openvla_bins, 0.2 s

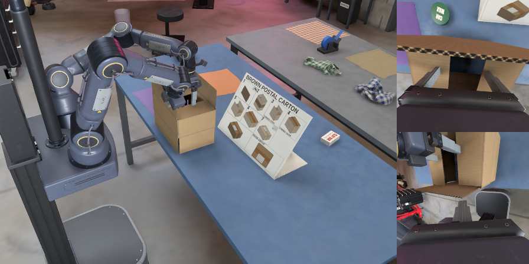R -115 -114 1470, -23 32 92, 41 89 -20, 0. L -51 -162 1657, -3 80 59, 50 53 -69, 110. Base. Camera 1083, 1 -79 -61

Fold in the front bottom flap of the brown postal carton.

137 124 135 128 128 128 10 128 128 128 128 128 128 255 128 128 128
